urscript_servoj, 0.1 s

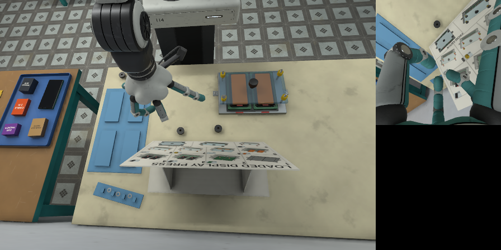R joints 3 11 118 0 51 9, 503 -20 273, 0 0 -100, 98 -20 0, 27, tips 0 -21 132, 109 -36 133, 13 17 133, -13 18 132, -110 -35 132. Torso joints 780. Base. Camera 760 110 739, -39 -10 -92, -3 99 -10
servoj([0.0491, 0.1836, 2.0608, 0.0052, 0.8985, 0.1533])
rq_move(211)
set_thumb([0.000, -0.021, 0.132])
set_index([0.109, -0.036, 0.133])
set_middle([0.013, 0.017, 0.133])
set_ring([-0.013, 0.018, 0.132])
set_little([-0.110, -0.035, 0.132])
set_torso([0.780])
set_base([0.000, 0.000, 0.0000])

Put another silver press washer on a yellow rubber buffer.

servoj([0.1226, 0.2735, 1.9250, 0.0008, 0.9467, 0.0683])
rq_move(212)
set_index([0.113, -0.036, 0.129])
set_middle([0.013, 0.018, 0.133])
set_ring([-0.012, 0.017, 0.133])
set_little([-0.114, -0.037, 0.128])
